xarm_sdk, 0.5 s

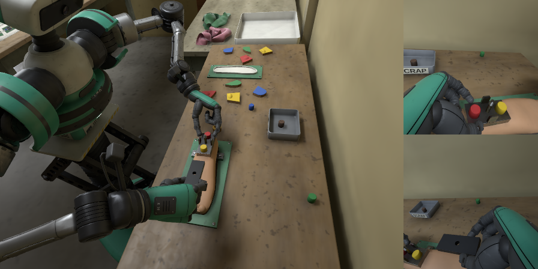R 487 -230 145, 2 77 -64, 100 -2 0, 14, tips 15 27 124, 15 67 125, 6 45 62, -10 43 56, -22 42 51. L 472 -10 86, 5 -72 -69, -100 -7 0, 20, tips 15 -23 124, 15 -71 125, 6 -44 66, -10 -42 58, -22 -41 53. Base. Camera 626 -513 595, -23 68 -70, 97 22 -11
right.set_servo_cartesian([487.3, -230.5, 145.3, 179.6, -50.1, 89.3])
right.set_gripper_position(125)
right.move_thumb(14.6, 26.6, 124.0)
right.move_index(15.0, 66.8, 125.0)
right.move_middle(6.2, 44.6, 62.3)
right.move_ring(-9.9, 43.1, 55.7)
right.move_little(-21.7, 41.7, 51.1)
left.set_servo_cartesian([471.8, -10.3, 85.5, 180.0, -46.1, -85.9])
left.set_gripper_position(174)
left.move_thumb(15.1, -22.9, 124.5)
left.move_index(15.4, -71.3, 125.5)
left.move_middle(6.4, -43.7, 66.1)
left.move_ring(-10.0, -42.0, 58.3)
left.move_little(-22.1, -40.9, 52.9)
base.move(0.0, 0.0, 0.0)

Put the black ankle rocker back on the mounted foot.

right.set_servo_cartesian([487.2, -230.5, 145.5, 179.6, -50.1, 89.3])
right.set_gripper_position(4)
right.move_thumb(18.2, 59.5, 111.0)
right.move_index(21.0, 34.0, 110.1)
right.move_middle(6.2, 44.5, 62.9)
right.move_ring(-10.2, 42.5, 55.8)
right.move_little(-21.3, 41.8, 51.2)
left.set_servo_cartesian([468.7, 22.1, 126.5, 180.1, -46.2, -85.9])
left.set_gripper_position(199)
left.move_thumb(14.9, -20.9, 124.4)
left.move_index(15.4, -73.2, 125.5)
left.move_middle(6.4, -43.8, 74.1)
left.move_ring(-10.0, -40.5, 64.5)
left.move_little(-21.7, -39.7, 58.1)
